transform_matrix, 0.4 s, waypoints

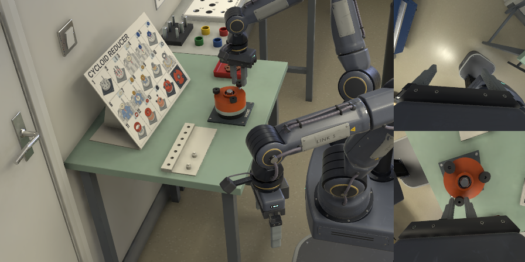R 448 -230 107, 0 0 -100, 98 -19 0, 23. L 202 461 200, 0 0 -100, 47 -88 0, 110. Base. Camera -10 1367 1186, 29 -74 -61, -95 -30 -9
right matrix: 0.188 0.982 0.000 0.448 0.982 -0.188 0.000 -0.230 0.000 0.000 -1.000 0.107; gripper: 0.023
left matrix: 0.881 0.473 0.002 0.202 0.473 -0.881 -0.003 0.461 0.000 0.004 -1.000 0.200; gripper: 0.110
base: 0.000 0.000 0.000

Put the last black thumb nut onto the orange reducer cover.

right matrix: 0.187 0.982 0.000 0.447 0.982 -0.187 0.000 -0.231 0.000 0.000 -1.000 0.101; gripper: 0.000
